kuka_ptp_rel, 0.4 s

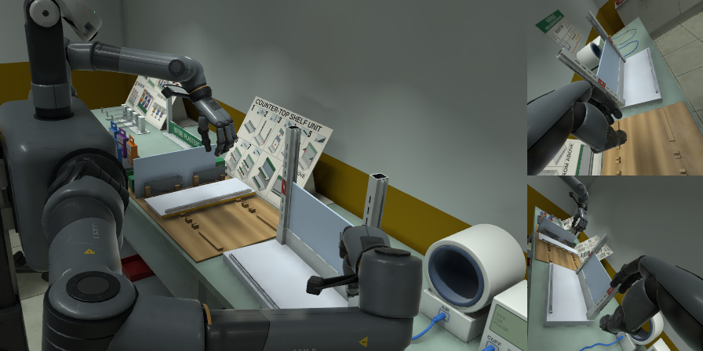R joints -49 83 38 94 -21 69 90, 416 -432 290, 28 41 -87, 48 72 50, 50, tips 17 13 124, 27 80 125, 6 80 125, -16 80 121. L joints 57 103 -48 127 124 -53 -30, 478 232 256, 1 -1 -100, -42 91 -1, 20, tips 17 -28 124, 25 -66 125, 6 -65 125, -14 -65 121. Torso joints 665. Base. Camera -79 -957 764, 47 78 -41, 87 -50 5

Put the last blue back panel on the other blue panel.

R: GRIP(50.3)
L: PTP_REL {A1 -5.76, A2 2.61, A3 -0.92, A4 -15.51, A5 12.70, A6 -11.46, A7 -30.14}
